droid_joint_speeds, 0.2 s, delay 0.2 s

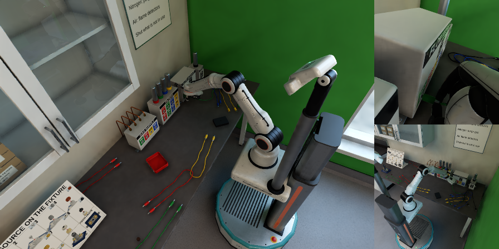R joints 16 42 86 -69 44 114, 753 -303 868, 34 -1 -94, -2 -100 0, 0, tips 25 57 152, 27 76 155, 9 61 92, -14 58 83, -30 58 75. Torso joints 508. Base. Camera -10 834 2049, 39 -55 -73, -86 -51 -7

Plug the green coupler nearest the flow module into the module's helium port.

[0.00, 0.01, -0.02, 0.01, 0.01, -0.01, 1.00, 0.000, 0.000, 0.000, 0.000, 0.000, 0.000, 0.000, 0.003, -0.006, 0.002, 0.007, -0.004, 0.000, 0.000, 0.000, 0.000, 0.000, 0.000, 0.00]
